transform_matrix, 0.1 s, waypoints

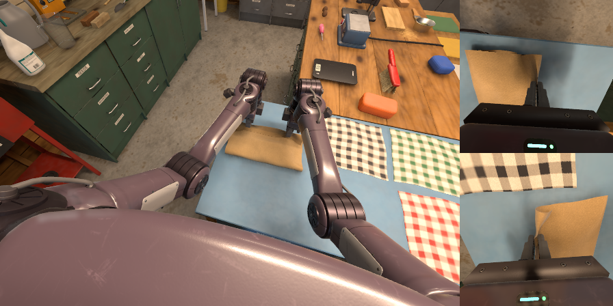R 621 -86 922, 0 0 -100, -100 1 0, 8. L 623 78 923, 1 0 -100, 100 -1 1, 2. Base. Camera 123 18 1518, 50 14 -86, 27 -96 0
right matrix: -0.006 -1.000 -0.002 0.621 -1.000 0.006 -0.005 -0.086 0.005 0.002 -1.000 0.922; gripper: 0.008
left matrix: 0.013 1.000 0.006 0.623 1.000 -0.013 -0.001 0.078 -0.001 0.006 -1.000 0.923; gripper: 0.002
base: 0.000 0.000 0.000

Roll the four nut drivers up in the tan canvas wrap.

right matrix: -0.006 -1.000 -0.002 0.623 -1.000 0.006 -0.005 -0.085 0.005 0.002 -1.000 0.922; gripper: 0.005
left matrix: 0.013 1.000 0.005 0.625 1.000 -0.013 -0.001 0.077 -0.001 0.005 -1.000 0.923; gripper: 0.000
